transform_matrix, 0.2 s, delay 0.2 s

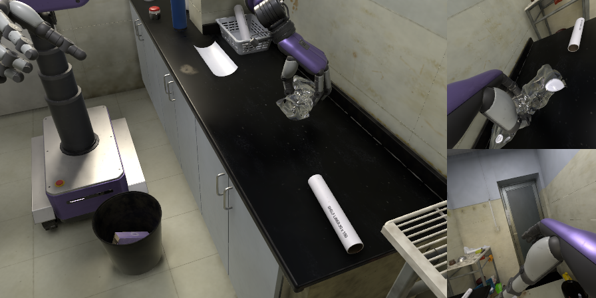R 871 95 1188, 62 63 -46, 78 -47 42, 168, tips 26 -19 216, 37 182 218, 7 183 219, -22 184 213, -49 181 180. L 768 856 815, 2 2 -100, -73 -68 -3, 37, tips 27 -49 216, 37 -110 219, 7 -113 218, -22 -111 213, -48 -114 191. Camera 1745 172 1578, -71 27 -65, 36 93 -1
right matrix: -0.044 0.780 0.624 0.871 0.622 -0.467 0.628 0.095 0.782 0.416 -0.465 1.188; gripper: 0.168; thumb: 0.026 -0.019 0.216; index: 0.037 0.182 0.218; middle: 0.007 0.183 0.219; ring: -0.022 0.184 0.213; little: -0.049 0.181 0.180
left matrix: 0.685 -0.729 0.021 0.768 -0.729 -0.684 0.018 0.856 0.001 -0.028 -1.000 0.815; gripper: 0.037; thumb: 0.027 -0.049 0.216; index: 0.037 -0.110 0.219; middle: 0.007 -0.113 0.218; ring: -0.022 -0.111 0.213; little: -0.048 -0.114 0.191

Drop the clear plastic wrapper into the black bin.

right matrix: -0.044 0.780 0.624 0.871 0.622 -0.468 0.628 0.095 0.781 0.416 -0.465 1.188; thumb: 0.026 -0.018 0.216
left matrix: 0.683 -0.730 0.014 0.768 -0.730 -0.683 0.014 0.856 -0.001 -0.019 -1.000 0.853; gripper: 0.026; thumb: 0.027 -0.054 0.216; index: 0.037 -0.104 0.218; middle: 0.007 -0.109 0.218; ring: -0.022 -0.107 0.213; little: -0.048 -0.109 0.191
